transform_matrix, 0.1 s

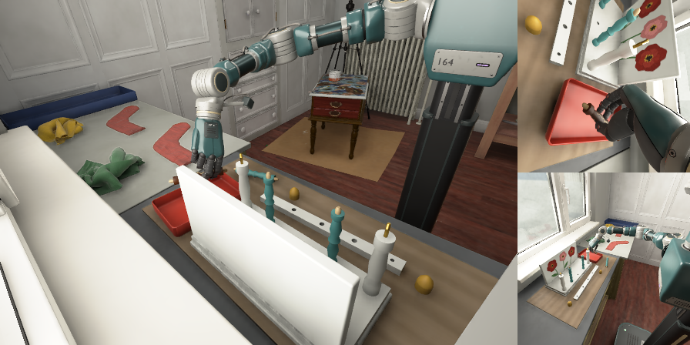R 615 -391 99, 16 -33 -93, 51 83 -20, 11, tips 14 32 124, 24 59 125, 5 56 125, -10 43 56, -22 42 51. Base. Camera 952 134 484, -59 -59 -55, -68 73 -5
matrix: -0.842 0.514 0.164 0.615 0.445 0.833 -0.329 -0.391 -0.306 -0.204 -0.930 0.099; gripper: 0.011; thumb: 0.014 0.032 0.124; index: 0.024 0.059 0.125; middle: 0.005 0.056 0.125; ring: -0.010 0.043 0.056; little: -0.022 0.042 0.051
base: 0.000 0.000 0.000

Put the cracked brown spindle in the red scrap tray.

matrix: -0.845 0.512 0.156 0.612 0.445 0.834 -0.327 -0.389 -0.297 -0.207 -0.932 0.087; gripper: 0.000; thumb: 0.017 0.056 0.115; index: 0.021 0.044 0.119; middle: 0.005 0.044 0.119; ring: -0.011 0.042 0.056; little: -0.021 0.041 0.051
